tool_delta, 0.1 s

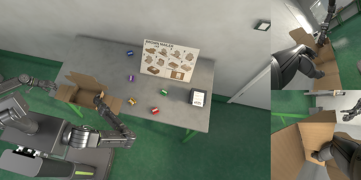R -315 1419 574, 20 64 74, -97 0 26, 0, tips 13 33 104, 17 44 105, 4 43 105, -10 43 102, -23 42 91. L -658 1312 598, 33 94 -12, -94 32 -8, 50, tips 13 -8 104, 18 -71 105, 3 -70 105, -10 -71 102, -23 -73 92. Base. Camera 2237, -2 91 41, 100 3 0

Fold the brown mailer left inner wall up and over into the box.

R502499504500500500500t504515494i500494498m500495497r500499500l500498499 L488549551518495515499t500499500i500501500m500500500r500500500l500500500 B500500500
